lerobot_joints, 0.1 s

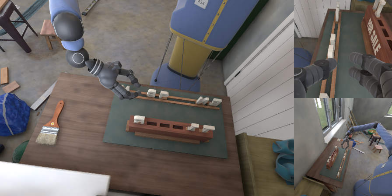R joints 106 54 -111 106 -41 48 141, 701 -138 138, -26 75 -60, 94 33 1, 22, tips 0 -23 177, 15 21 178, -15 22 178. Torso joints 552. Base. Camera 1011 17 736, -44 -14 -89, -45 89 8
{"j1.pos": 106.4, "j2.pos": 53.7, "j3.pos": -111.4, "j4.pos": 105.6, "j5.pos": -40.8, "j6.pos": 48.2, "j7.pos": 140.7, "grip.pos": 14, "thumb_x.pos": 0.0, "thumb_y.pos": -23.0, "thumb_z.pos": 176.6, "index_x.pos": 15.2, "index_y.pos": 21.2, "index_z.pos": 177.7, "middle_x.pos": -15.2, "middle_y.pos": 21.6, "middle_z.pos": 177.9, "t1.pos": 551.7, "forward.pos": 0.0, "left.pos": 0.0, "turn_left.pos": 0.0}

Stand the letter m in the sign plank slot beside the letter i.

{"j1.pos": 108.3, "j2.pos": 56.5, "j3.pos": -115.4, "j4.pos": 105.2, "j5.pos": -42.9, "j6.pos": 50.4, "j7.pos": 135.7, "grip.pos": 14, "thumb_x.pos": 0.0, "thumb_y.pos": -23.0, "thumb_z.pos": 176.7, "index_x.pos": 15.2, "index_y.pos": 21.3, "index_z.pos": 177.7, "middle_x.pos": -15.2, "middle_y.pos": 21.8, "middle_z.pos": 177.7, "t1.pos": 551.5, "forward.pos": 0.0, "left.pos": 0.0, "turn_left.pos": 0.0}
